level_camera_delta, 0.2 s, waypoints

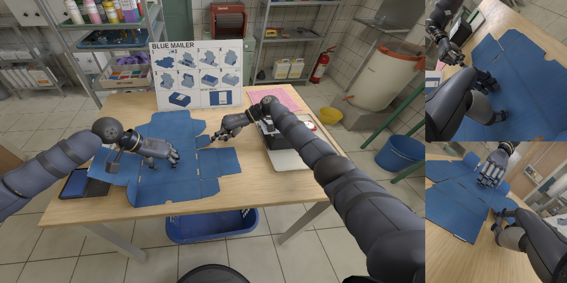R 47 529 489, -34 94 -5, -93 -34 -13, 0, tips 33 78 95, 28 103 124, 5 40 64, -10 37 59, -22 38 55. L -175 516 351, -1 100 10, -99 0 -14, 46, tips 15 -16 125, 21 -77 125, 4 -78 125, -12 -78 122, -28 -80 109. Base. Camera 534, 0 74 67, 100 0 0

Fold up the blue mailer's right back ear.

R474483498500500500500t500500501i500505498m500500500r500500500l500500500 L499512499499500501506t501501500i500490500m500500500r500500500l500500500 B500500500
